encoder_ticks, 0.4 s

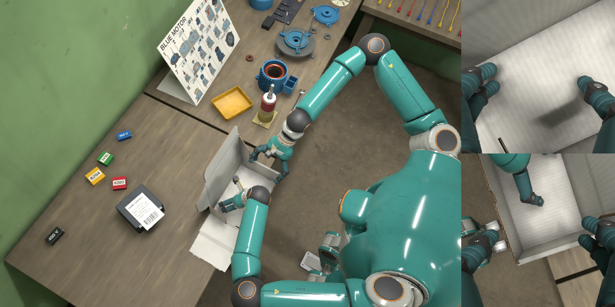R joints 112 58 -108 114 97 -36 92, 449 -54 931, 15 39 -91, 95 -30 3, 95, tips 0 -56 146, 12 57 146, -12 56 146. L joints 78 44 -78 103 55 -65 140, 502 54 822, 35 -16 -92, -52 -86 -4, 93, tips 0 56 146, 12 -55 147, -12 -54 147. Torso joints 471. Base. Camera 356 508 2086, 18 -43 -89, -89 -46 5
3327,2706,822,3342,3147,1634,3095,95,0,-56,146,12,57,146,-12,56,146,2935,2547,1158,3218,2676,1303,3647,93,0,56,146,12,-55,147,-12,-54,147,471,0,0,2048

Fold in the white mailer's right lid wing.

3314,2549,787,3269,2958,1591,3601,93,0,-55,145,12,54,146,-12,54,146,2997,2644,1192,3283,2816,1292,3501,93,0,55,145,12,-54,147,-12,-54,146,471,0,0,2048
